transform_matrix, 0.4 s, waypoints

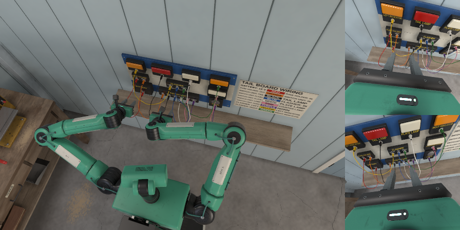R 492 66 454, 82 1 -57, 1 -100 0, 40. L 494 282 453, 82 1 -58, 1 -100 -1, 40. Base. Camera -94 -254 1713, 41 20 -89, 29 -95 -8
right matrix: 0.566 0.014 0.824 0.492 0.010 -1.000 0.009 0.066 0.824 0.003 -0.566 0.454; gripper: 0.040
left matrix: 0.577 0.008 0.817 0.494 -0.005 -1.000 0.014 0.282 0.817 -0.012 -0.577 0.453; gripper: 0.040
base: 0.000 0.000 0.000

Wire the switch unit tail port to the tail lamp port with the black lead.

done
